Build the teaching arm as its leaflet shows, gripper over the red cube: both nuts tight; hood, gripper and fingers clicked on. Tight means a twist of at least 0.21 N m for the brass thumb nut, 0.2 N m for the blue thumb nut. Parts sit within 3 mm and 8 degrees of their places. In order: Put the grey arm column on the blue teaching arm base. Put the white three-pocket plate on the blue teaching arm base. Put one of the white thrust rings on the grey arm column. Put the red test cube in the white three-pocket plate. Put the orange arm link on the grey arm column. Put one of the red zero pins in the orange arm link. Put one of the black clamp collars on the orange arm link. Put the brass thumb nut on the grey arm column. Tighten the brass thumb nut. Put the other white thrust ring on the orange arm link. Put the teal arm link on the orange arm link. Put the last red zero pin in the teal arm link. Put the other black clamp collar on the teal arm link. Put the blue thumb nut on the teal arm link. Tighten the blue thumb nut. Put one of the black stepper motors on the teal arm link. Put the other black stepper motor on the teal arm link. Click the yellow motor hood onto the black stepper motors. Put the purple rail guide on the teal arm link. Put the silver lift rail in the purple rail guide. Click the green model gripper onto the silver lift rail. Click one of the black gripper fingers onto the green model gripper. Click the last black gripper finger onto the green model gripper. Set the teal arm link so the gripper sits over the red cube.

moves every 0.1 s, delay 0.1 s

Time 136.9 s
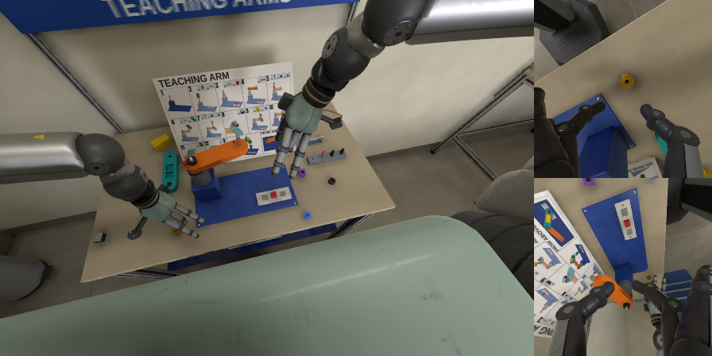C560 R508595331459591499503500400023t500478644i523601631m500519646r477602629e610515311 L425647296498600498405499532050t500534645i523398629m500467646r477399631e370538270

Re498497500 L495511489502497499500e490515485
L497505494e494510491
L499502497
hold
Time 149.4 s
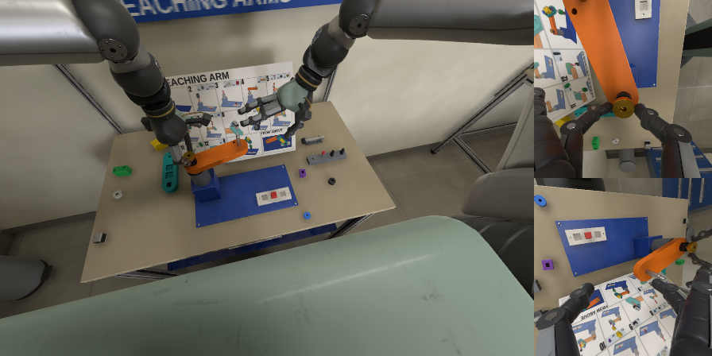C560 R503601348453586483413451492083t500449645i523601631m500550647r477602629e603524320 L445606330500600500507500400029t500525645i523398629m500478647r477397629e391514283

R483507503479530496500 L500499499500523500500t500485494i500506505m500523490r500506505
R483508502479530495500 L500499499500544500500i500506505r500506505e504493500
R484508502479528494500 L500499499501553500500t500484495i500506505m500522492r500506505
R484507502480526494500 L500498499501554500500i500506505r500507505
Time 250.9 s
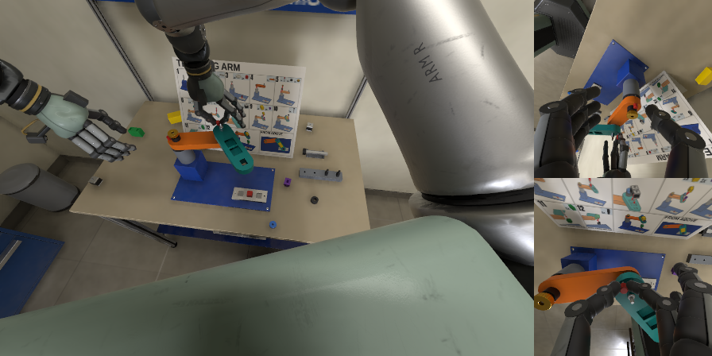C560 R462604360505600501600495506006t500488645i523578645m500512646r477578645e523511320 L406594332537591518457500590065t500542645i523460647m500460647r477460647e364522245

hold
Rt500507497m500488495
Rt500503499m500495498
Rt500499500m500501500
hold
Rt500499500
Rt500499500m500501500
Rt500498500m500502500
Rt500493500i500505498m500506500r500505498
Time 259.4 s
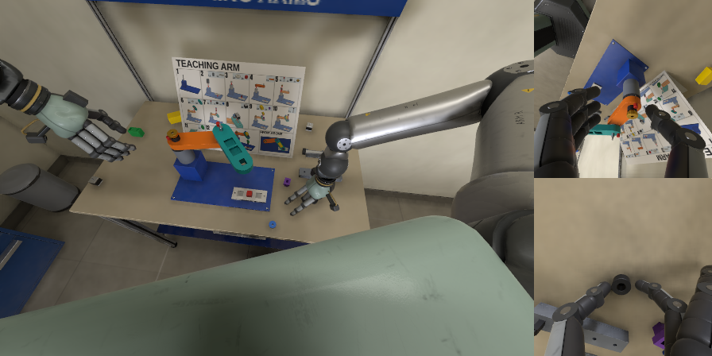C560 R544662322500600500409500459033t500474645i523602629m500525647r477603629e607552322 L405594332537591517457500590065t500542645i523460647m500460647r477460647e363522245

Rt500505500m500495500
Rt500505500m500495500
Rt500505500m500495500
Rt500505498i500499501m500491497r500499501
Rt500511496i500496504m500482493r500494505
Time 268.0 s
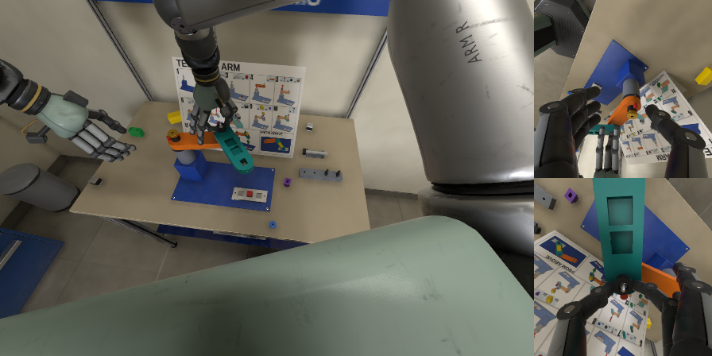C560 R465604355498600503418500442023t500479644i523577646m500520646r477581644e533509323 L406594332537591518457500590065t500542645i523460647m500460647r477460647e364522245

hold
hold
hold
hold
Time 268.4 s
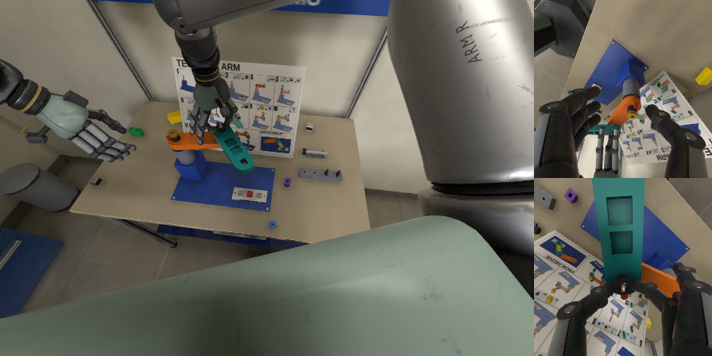C560 R465604355498600503418500442023t500479644i523577646m500520646r477581644e533509323 L406594332537591518457500590065t500542645i523460647m500460647r477460647e364522245

hold
hold
hold
hold
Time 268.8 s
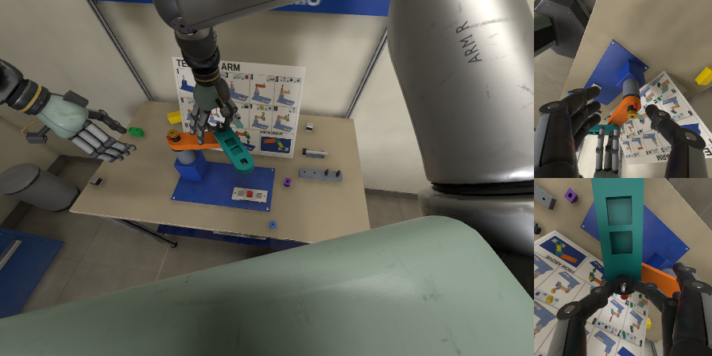C560 R465604355498600503418500442023t500479644i523577646m500520646r477581644e533509323 L406594332537591517457500590065t500542645i523460647m500460647r477460647e364522245

hold
hold
R501500499
hold
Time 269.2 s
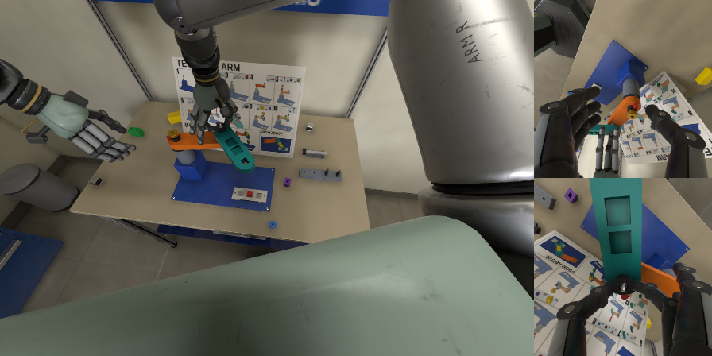C560 R465604355498600503418500442023t500479644i523577646m500520646r477581644e533509323 L406594332537591517457500590065t500542645i523460647m500460647r477460647e364522245

hold
R502499499
hold
hold
hold
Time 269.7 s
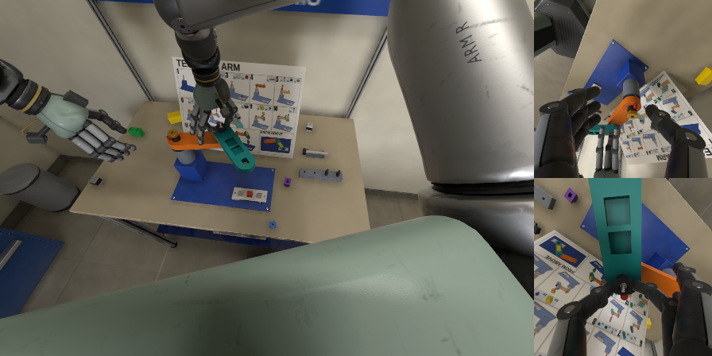C560 R465604355498600503418500442023t500479644i523577646m500520646r477581644e534509323 L406594332537591517457500590065t500542645i523460647m500460647r477460647e364522245

hold
hold
Rt500505498i500501499m500489496
hold
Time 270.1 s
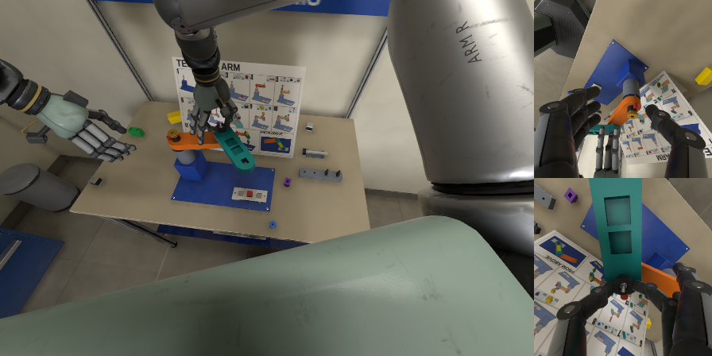C560 R465604355498600503418500442023t500479644i523577646m500520646r477581644e534509323 L406594332537591518457500590065t500542645i523460647m500460647r477460647e364522245

hold
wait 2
Rt500505499m500492498
Rt500502499m500497499
Rt500499500m500501500
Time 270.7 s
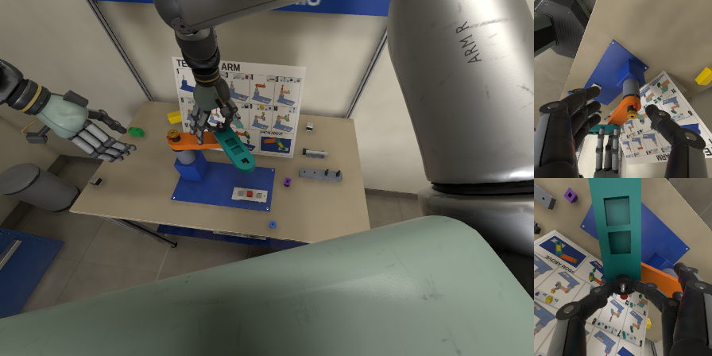C560 R465604355498600503418500442023t500479645i523578645m500519646r477581644e534509323 L406594332537591518457500590065t500542645i523460647m500460647r477460647e364522245

hold
Rt500499500
Rt500499500m500501500
Rt500497500m500502500
Rt500494500i500507497m500506500r500506497
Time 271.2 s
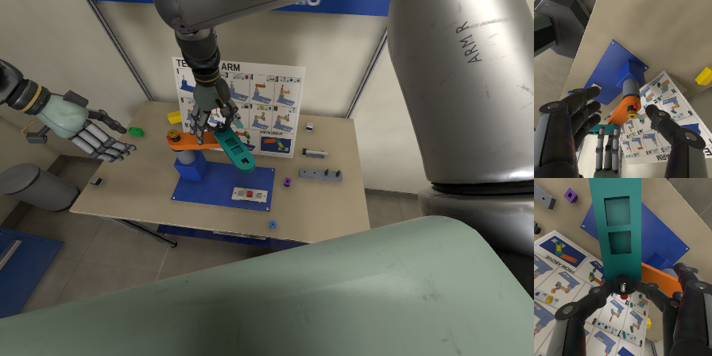C560 R465604355498600503418500442027t500477645i523578645m500522646r477581644e534509323 L406594332537591517457500590065t500542645i523460647m500460647r477460647e364522245

Ri500516492r500512493
Ri500516491r500511493
Ri500513491r500513490
hold
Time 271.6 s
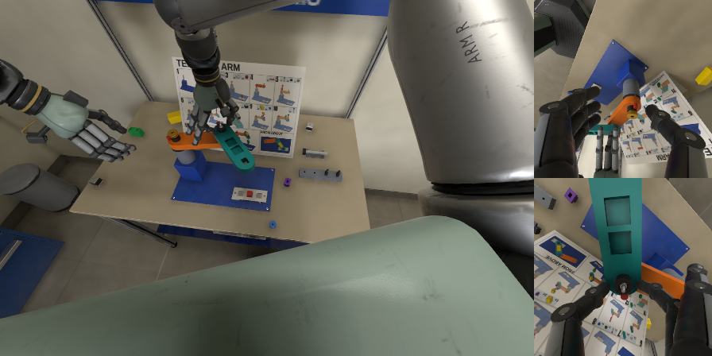C560 R465604355498600503418500442037t500472645i523593637m500527646r477592638e534509323 L406594332537591518457500590065t500542645i523460647m500460647r477460647e364522245

Rt500499500i500506495r500509493
Rr500507494
Rr500506495
hold
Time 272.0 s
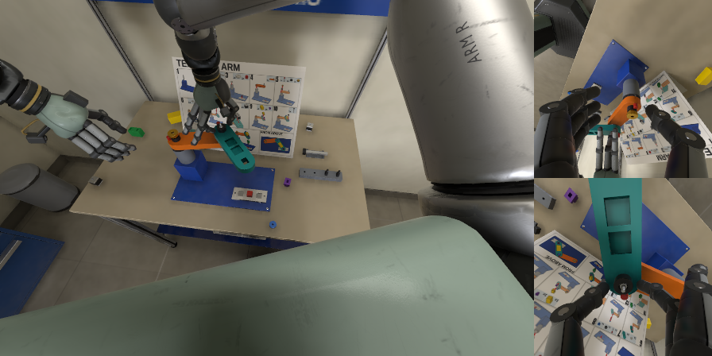C560 R465604355498600503418500442039t500471645i523595636m500527646r477600631e534509323 L406594332537591517457500590065t500542645i523460647m500460647r477460647e364522245

hold
Ri500505496
hold
R501495499
R501491498i500504496
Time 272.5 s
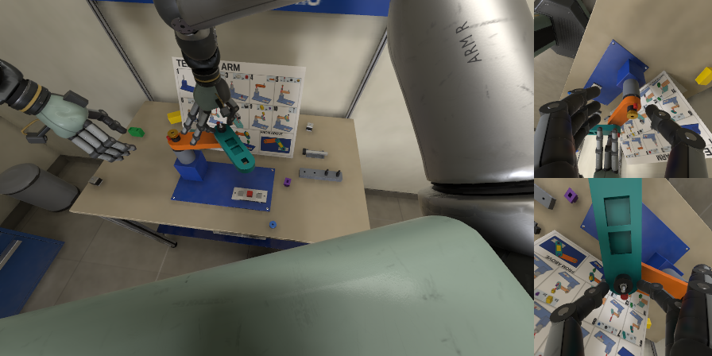C560 R465604355498600503418500442039t500471645i523598633m500527646r477603629e534509323 L406594332537591518457500590065t500542645i523460647m500460647r477460647e364522245

R502484498i500503497
R502478498i500503497
R502475499i500503498
R502475499
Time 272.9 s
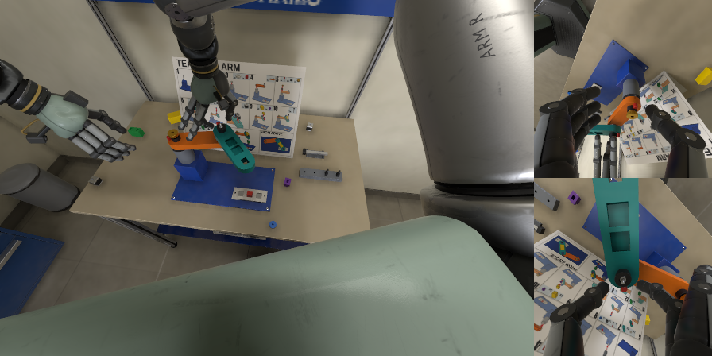C560 R465598355498600503418500442039t500471645i523599632m500527646r477603629e534506322 L406594332537591517457500590065t500542645i523460647m500460647r477460647e364522245

R501480498i500503497
R501487498
R501493499
hold
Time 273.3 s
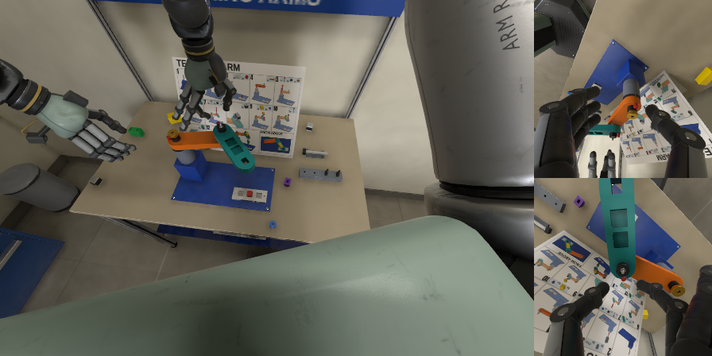C560 R465589355498600503418500442039t500471645i523602630m500527646r477603629e534502319 L406594332537591518457500590065t500542645i523460647m500460647r477460647e364522245

hold
hold
B501493505
B501484511
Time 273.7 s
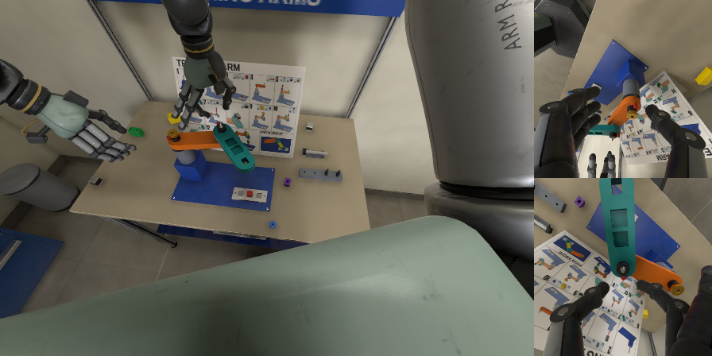C560 R465589355498600503418501442039t500471645i523602629m500527646r477603629e534501319 L406594332537591517457500590065t500542645i523460647m500460647r477460647e364522245

B502480514
B501487509
hold
hold
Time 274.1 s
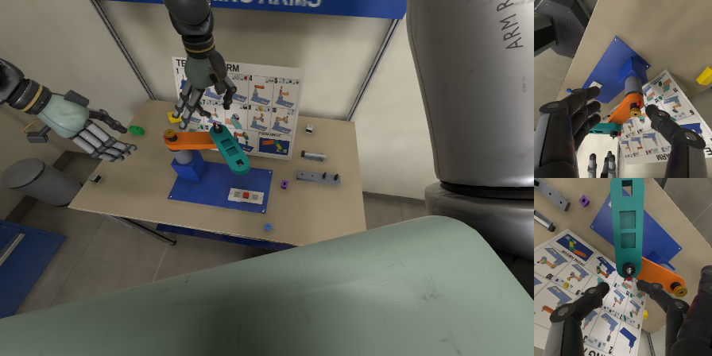C560 R464589355498600503418500442039t500471645i523603629m500527646r477603629e532501319 L406594332536592517457500590065t500542645i523460647m500460647r477460647e362522245

hold
hold
hold
hold
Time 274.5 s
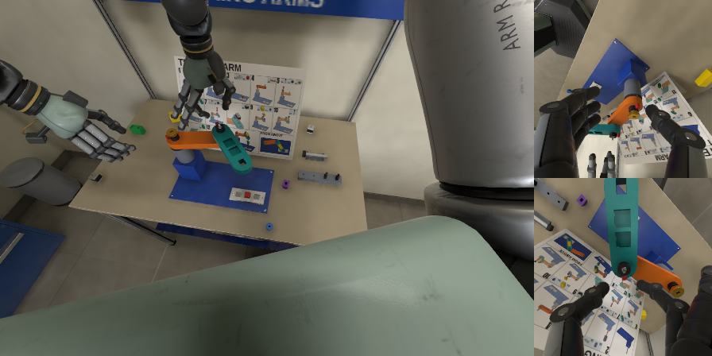C560 R465589355499600503418501442039t500471645i523603629m500527646r477603629e535501319 L406594332537591518457500590065t500542645i523460647m500460647r477460647e365523245

hold
hold
hold
hold
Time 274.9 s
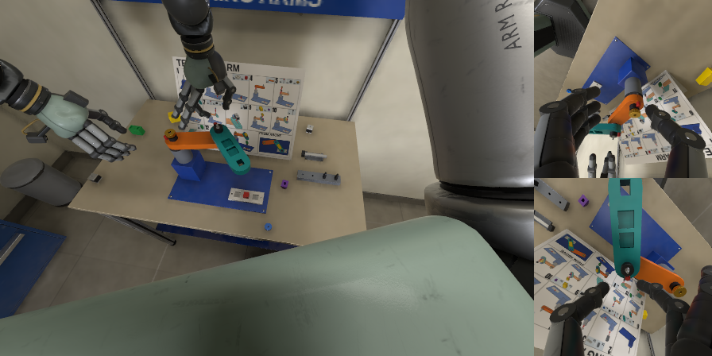C560 R464589355498600503418500442039t500471645i523603629m500527646r477603629e534501319 L406594332537591517457500590065t500542645i523460647m500460647r477460647e363522245

R502499499 Lt500503501i500494500m500497500r500494501
Lt500512503i500480500m500488502r500477500
Lt500523503i500456494m500476502r500458495
Lt500527500i500449486m500471499r500452487
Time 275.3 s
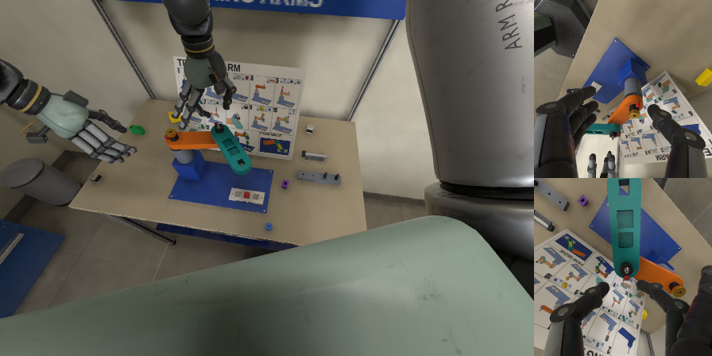C560 R465589355498600503418500442039t500471645i523603629m500527646r477603629e534501319 L406594332537591517457500590078t500548646i523448648m500453648r477447648e364522245

Lt500524498i500460484m500478498r500467488
L501499499t500515497i500480488r500481490
Li500490492r500489492
Lr500491493
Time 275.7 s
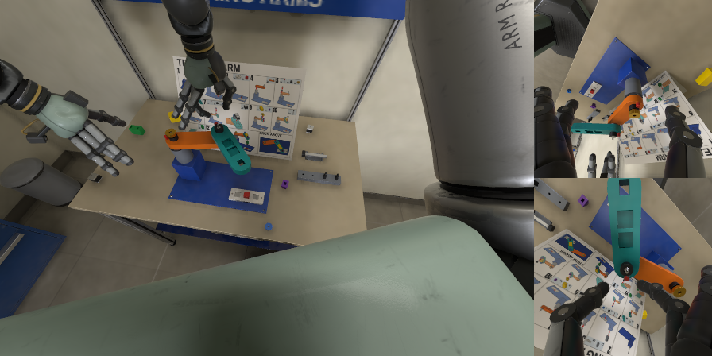C560 R465589355498600503418500442039t500471645i523603629m500527646r477603629e534501319 L406594332537591517457500590126t500574646i523402633m500427647r477404635e364522245

Lt500501500
R505500499500499501500 L505499496t500497500m500504500
R510500499500497501500 L510499492500500501500t500493500m500508500
R517500499500495502500 L517498487t500490500m500510500
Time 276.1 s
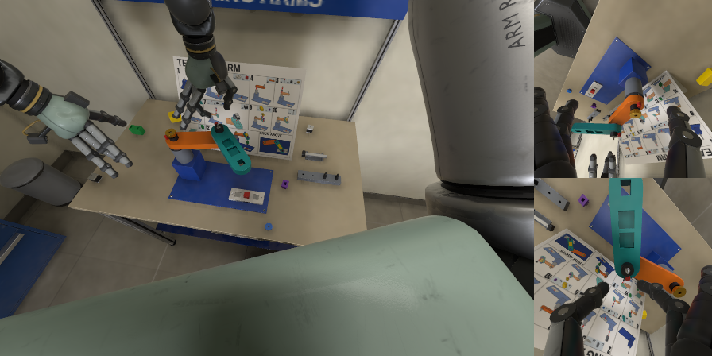C560 R466589355498600503419500441039t500471645i523603629m500527646r477603629e535501319 L407594331537591517457500590126t500573646i523398629m500429647r477398630e364523245

R525500499500492503500 L525498481499501502500t500490499m500510499
R533502499500488505500 L533498475499501503500t500491499m500510499
R538502500501485506500 L539498470499500503500t500492499m500510499
R544502499502481507500 L544498466498501504500t500494500m500511500e503492501
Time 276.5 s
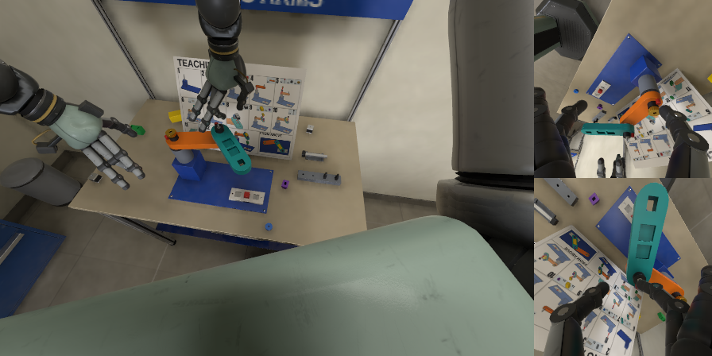C560 R477590355492600502429496430039t500471645i523603629m500527646r477603629e549500322 L418594323533593517458499591102t500562645i523398629m500442647r477397629e363523243

R548503499503476509500 L546499464497501505500t500494500m500511500e506486507
R551504499503474510500e567506492 L547502465497501505500t500493500m500512500e510485514
R552504499504474510500e566509487 L549506467497502505500t500492500m500512500e513483523
R548503499505476510500e560512485 L549513472497502505500t500491500m500512500e520481534
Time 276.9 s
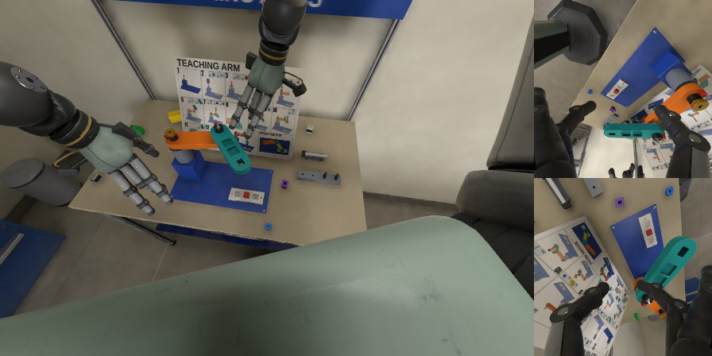C560 R497591356477597501459492409039t500471645i523603629m500527646r477603629e577501321 L437595308526596513459499591083t500555645i523398629m500455646r477397629e365518245

R544503499505478509500e555517484 L549521477497501505500t500491500m500512500e528481546
R539504499505482508500e547523487 L547528482497501505500t500491500m500506500e537485555
R535503499505485506500e540525488 L546532486497501505500t500491500m500505500e545490561
R530502499504489504500e531523490 L544535490498501505500t500491500m500504500e552499562
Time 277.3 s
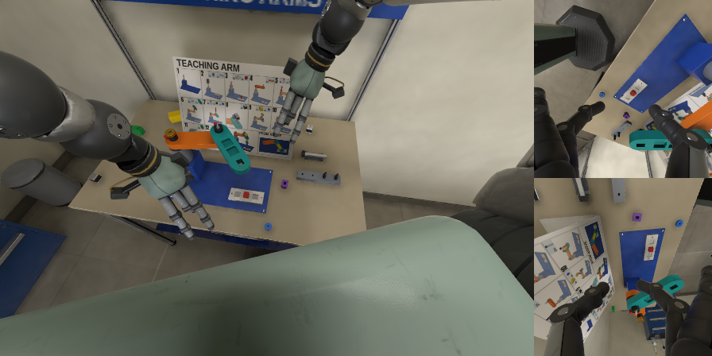C560 R515593356464593500489496401039t500471645i523603629m500527646r477603629e601509314 L458605299518598508461499592062t500546645i523398629m500466646r477397629e377510264

R525501499503492503500e523518490 L542538493498501505500t500491500e558508560
R517501499502494503500 L540540495498501505500t500490500e560516555
R511500498501496502500 L539542496498502505500t500497499m500507499e562522549
R506499498501498500500 L537541497498502504500t500499500m500501500e559527539
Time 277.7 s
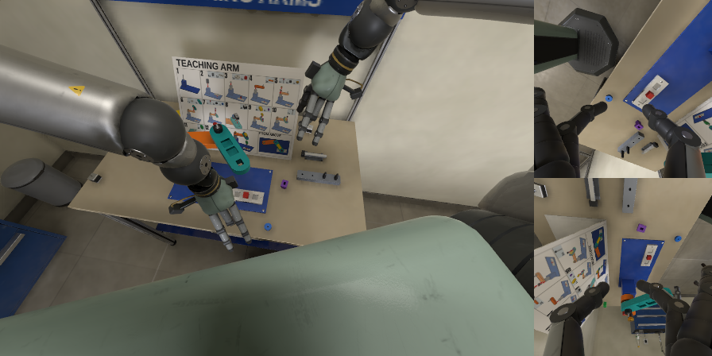C560 R525594356459591499502500400039t500471645i523603629m500527646r477603629e613517309 L476623296509599505462499593049t500536645i523398629m500470646r477397629e402512291

L535541498498501504500t500498500m500499500e557530531
L532537498499501504500t500496499m500503499e552529523
L530534498499501503500t500487497i500504504m500517495r500503502e546528516
L525527498499500502500t500498500i500499500m500499501r500500499
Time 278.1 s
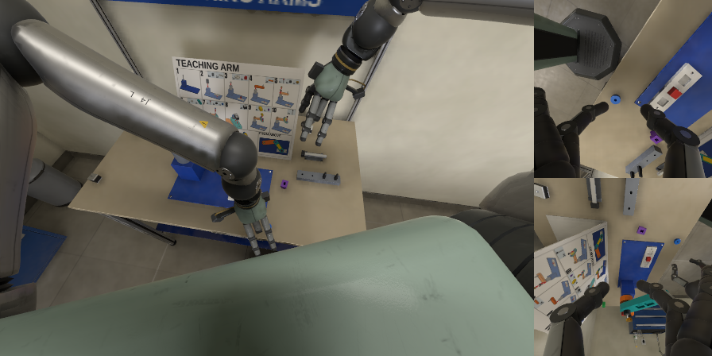C560 R526594356459591499503500400039t500471645i523603629m500527646r477603629e614517308 L492640296502600501464500593043t500534645i523398629m500473646r477397629e428524305

L521522498t500499501r500499499
L514516498500500501500t500503501
L509511498
L505506499m500498500
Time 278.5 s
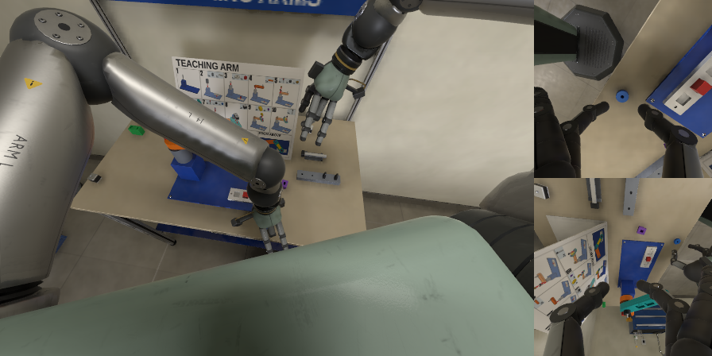C560 R526593356459591499503500400039t500471645i523603629m500527646r477603629e614517308 L500649295500600500464500593042t500531645i523398630m500472647r477397629e441533309

hold
hold
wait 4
R498499499 L498499499
R497499498
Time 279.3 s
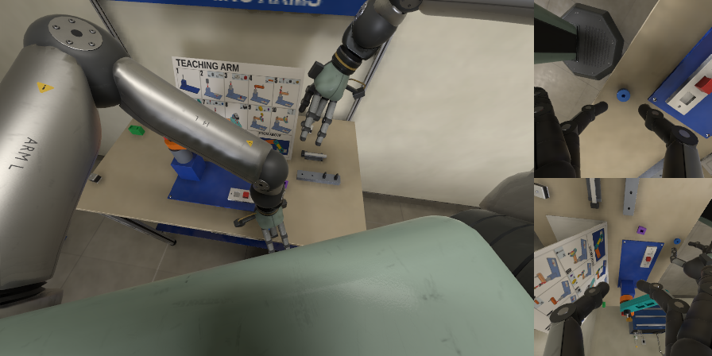C560 R526593356459591499503500400039t500471645i523603629m500527646r477603629e614517308 L501651296500600500464500593044t500532645i523398630m500470647r477397629e443534309

hold
hold
hold
L499504499
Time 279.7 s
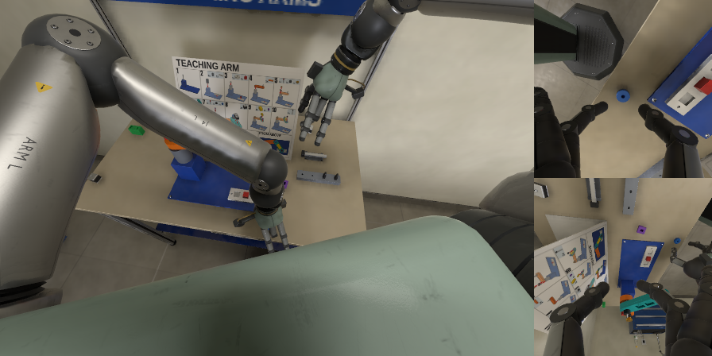C560 R525593356459591499503500400039t500471645i523603629m500527646r477603629e614517308 L501650296500600500464500593044t500532645i523398630m500470647r477397629e443534309

L499508499
R499499499 L499514498
Re499497503 L500518499
L500517499
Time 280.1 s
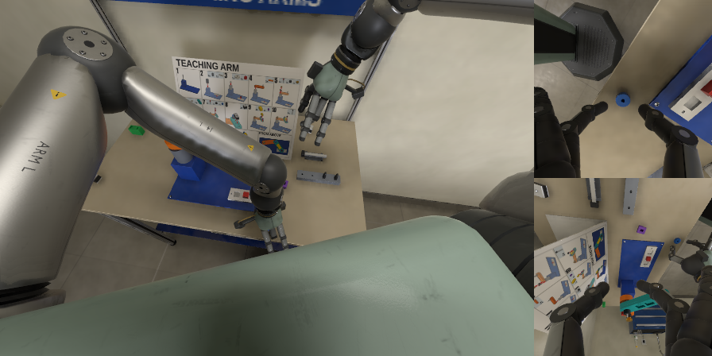C560 R525594356459591499503500400039t500471645i523603629m500527646r477603629e614518308 L501656295500600500464500593044t500532645i523398630m500470647r477397629e443537310

L499513499500500501500e499517502
L499510498e498519501
L499507499e495515501
L499503499e498508500
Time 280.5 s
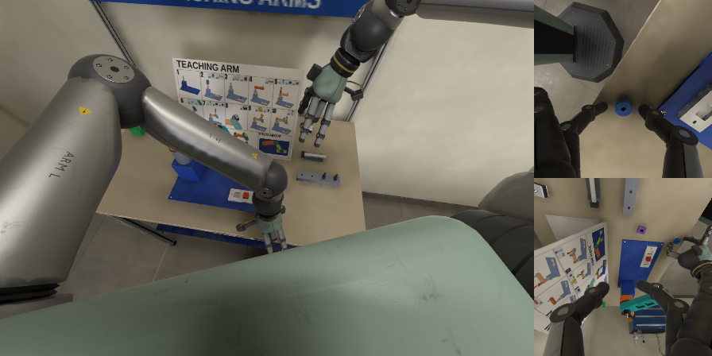C560 R525595356459591499503500400039t500471645i523603629m500527646r477603629e614518308 L501662296499600500464500593044t500532645i523398630m500470647r477397629e444545310

Re499499501
hold
Lt500499500m500502500
Lt500495500m500505500
